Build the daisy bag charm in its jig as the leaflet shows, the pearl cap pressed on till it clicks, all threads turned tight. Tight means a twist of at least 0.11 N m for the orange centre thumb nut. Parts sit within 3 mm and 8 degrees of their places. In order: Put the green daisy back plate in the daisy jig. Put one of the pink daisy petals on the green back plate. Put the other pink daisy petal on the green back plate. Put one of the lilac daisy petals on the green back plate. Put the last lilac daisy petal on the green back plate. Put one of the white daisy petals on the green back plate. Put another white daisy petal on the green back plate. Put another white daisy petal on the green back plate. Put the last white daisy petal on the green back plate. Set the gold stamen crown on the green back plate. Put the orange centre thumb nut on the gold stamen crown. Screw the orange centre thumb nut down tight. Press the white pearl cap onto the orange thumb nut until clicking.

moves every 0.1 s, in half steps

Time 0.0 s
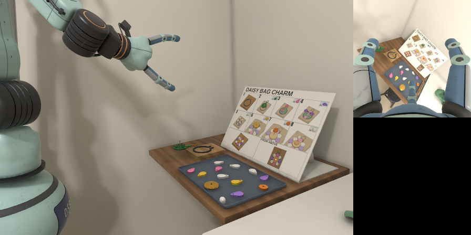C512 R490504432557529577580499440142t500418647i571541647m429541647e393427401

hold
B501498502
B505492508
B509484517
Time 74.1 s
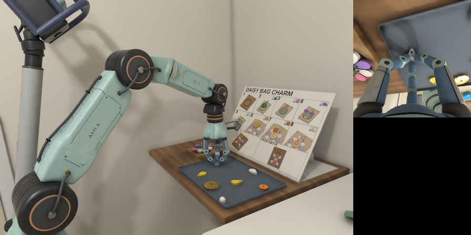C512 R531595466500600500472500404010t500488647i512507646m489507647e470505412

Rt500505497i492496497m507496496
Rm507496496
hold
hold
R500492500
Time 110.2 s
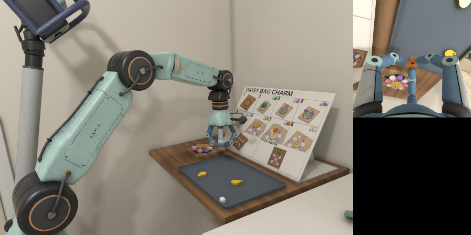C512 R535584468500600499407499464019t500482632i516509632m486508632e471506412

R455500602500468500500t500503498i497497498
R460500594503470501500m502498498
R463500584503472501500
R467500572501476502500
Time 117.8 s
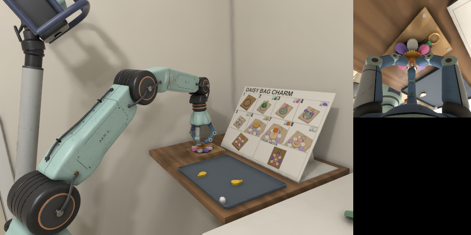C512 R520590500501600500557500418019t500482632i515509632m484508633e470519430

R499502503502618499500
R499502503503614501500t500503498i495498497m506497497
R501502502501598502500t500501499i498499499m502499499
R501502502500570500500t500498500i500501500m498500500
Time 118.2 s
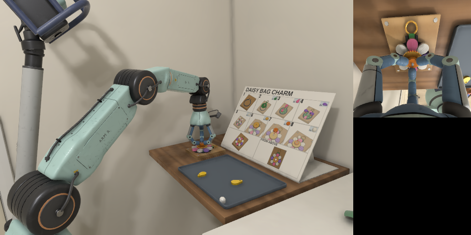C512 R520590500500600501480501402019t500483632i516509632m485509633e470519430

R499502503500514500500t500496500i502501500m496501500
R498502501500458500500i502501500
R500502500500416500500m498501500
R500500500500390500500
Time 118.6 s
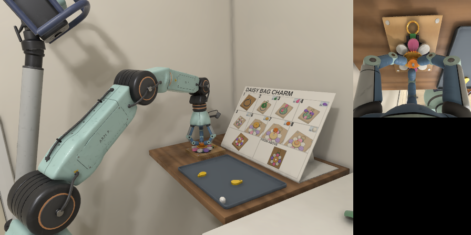C512 R520591500500600501500501400026t500479632i517511632m481510633e470519430

R500500500498382501500i501500500
R500500500498380501500
R500500500500382500500t500500501
R500500500500382500500
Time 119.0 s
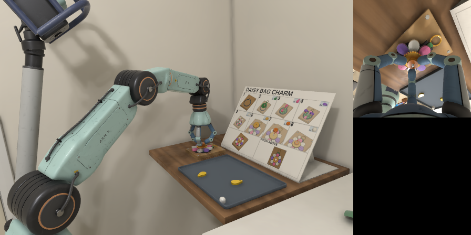C512 R520591500500600500577500436026t500479632i518511632m481510633e470519430

R500500500500382500500
R500500500498382501500
R500500500498380501500
R500500500500380500500
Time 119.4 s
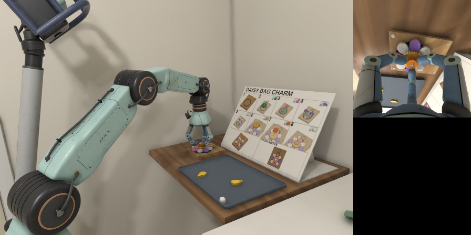C512 R520591500500600500598500519026t500479633i518511632m481510633e470519431

R500500500500380500500
R500500500500380500500
R500500500498382501500
R500500500497382499500
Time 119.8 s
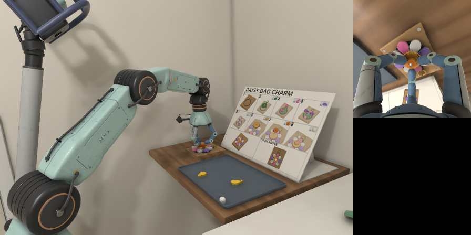C512 R520591500500600501547499588026t500479633i518511632m481510633e470519430

R500500500500382500500
R500500500500382500500
R502500499498382501500
R500500500497382499500
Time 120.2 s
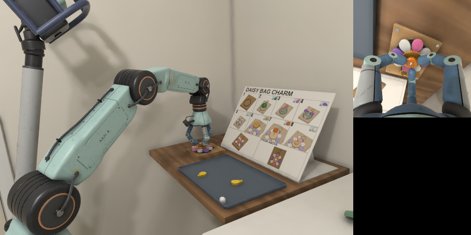C512 R520591500500600501461500592026t500479633i518511632m481510633e470519430

R500502500500382500500
R500500500500382500500
R500500500498382501500
R500500500497382499500
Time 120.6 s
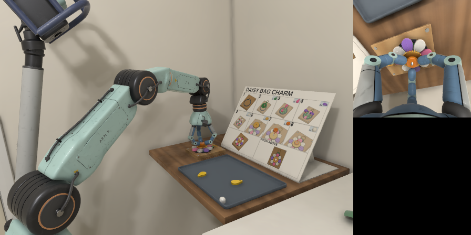C512 R520591500500600500404500528026t500479633i518511632m481510633e470519430

R500500500500382500500
R500500500500384500500t500505500i496498500m505498500
R500500500500402500500
R500500500500424500500i496498500
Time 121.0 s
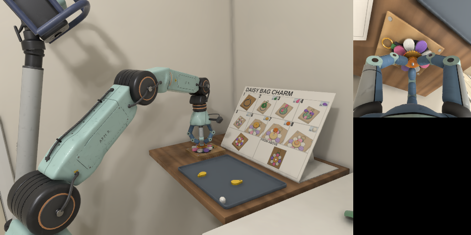C512 R520591500500600501414500449021t500482633i517511633m484509633e470519430

R500500500500458500500t500499500i501500500m505497500
Rt500500499i499498499m501499499
R501502502500498500500t500502498i496496497m504498497
Rt500503498i494496497m504498497
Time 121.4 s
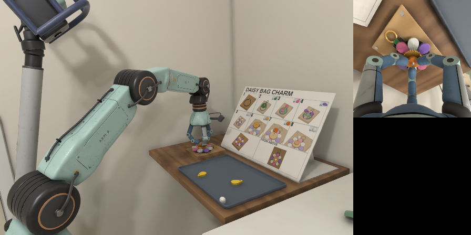C512 R520591500500600501426501433019t500483632i517511633m486508632e470519430

Rm504498497
Ri495496497
R500500500500506500500
R500502500500528500500t500504498i494495496m505497496
R500502500500558500500i493495496m506497496
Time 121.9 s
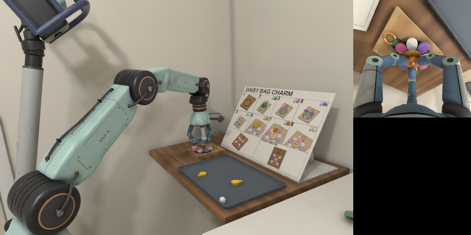C512 R520591500500600501417501445019t500483632i517510633m486508632e470519430

R500502500500588500500t500503498i494496497m504498497
R500502500500608500500t500504498i494495496m505497497
R500502500500618500500i493495496m506497497
R500502500500618500500t500505497i492495495m507497496
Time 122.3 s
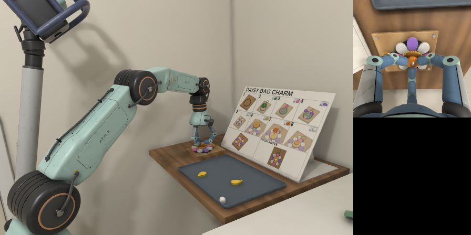C512 R520591500500600500402500521019t500482632i517510633m486508632e470519430

R500502500502618499500
R500504500502620499500
R498504501503620501500
R499502503501618502500
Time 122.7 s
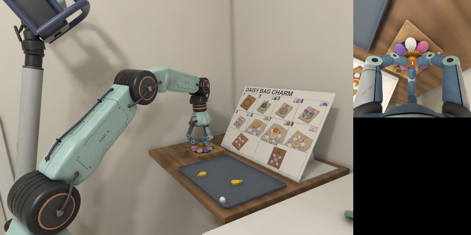C512 R521591500500600501455500589019t500482632i516510632m486507632e470519430

R499502503500618500500
R497504503502618499500
R497504503502618499500
R497504503503620501500
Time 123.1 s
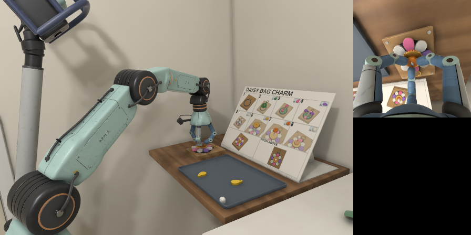C512 R521591499501600500540500592019t500482632i516510632m485507632e470519430

R498504505503620501500
R498504505502620499500
R498504505500618500500i494495496
R498504505502618499500
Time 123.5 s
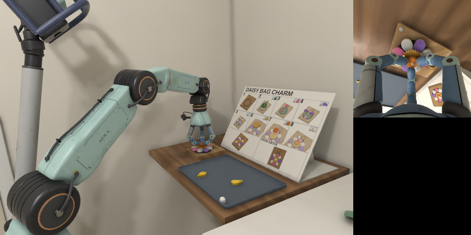C512 R521591499500600500596500526019t500482632i515510632m485507632e470519430

R498504505502620499500
R498504507503620501500
R500504506503620501500
R500504506502620499500
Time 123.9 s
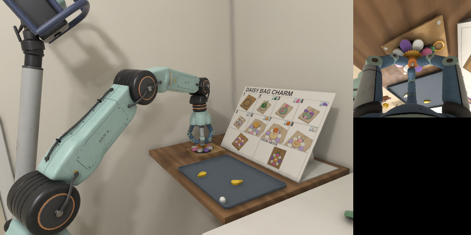C512 R520591499500600500582500442019t500482632i516511632m485507632e470519430

R500504506502620499500
R502504506502620499500
R502504506502618499500
R502504506500616500500t500504498i495495497m506498497
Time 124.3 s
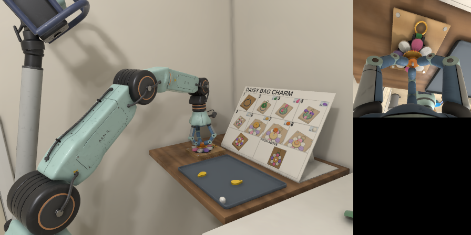C512 R520591500500600500506500400019t500483632i516511632m485508632e469518430

R503504503500598500500t500501499i498498499m502499499
R503504503502570499500t500499500i501500500m499500500
R503504501502514499500t500496500i503501500m497501500
R501502502500458500500
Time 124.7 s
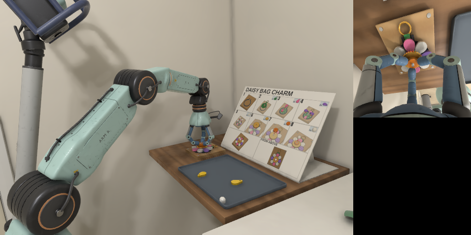C512 R520591500500600501470501405021t500482632i517511632m484509632e470519430

R501502502498414501500
R500500500498390501500i499500500
R500500500500382500500i499500500
R500500500500382500500
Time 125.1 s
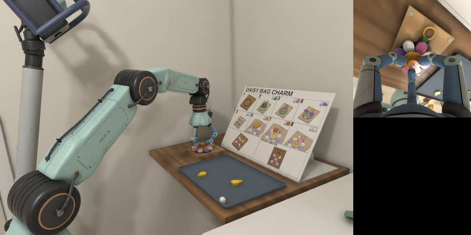C512 R520591500500600500552500415026t500479632i518512632m482509632e470519430

R502500499500382500500
R502500499498382501500
R502500499498382501500m501501500
R501500502500382500500
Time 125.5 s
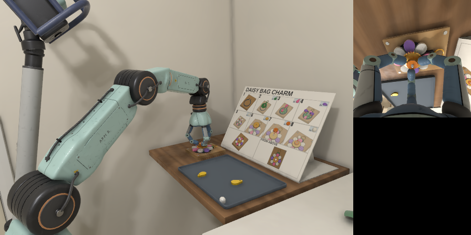C512 R520591500500600500599500486026t500479632i518512632m481509632e470519430

R501500502500382500500m502501500
R500500500498380501500
R500500500498380501500
R500500500498382501500
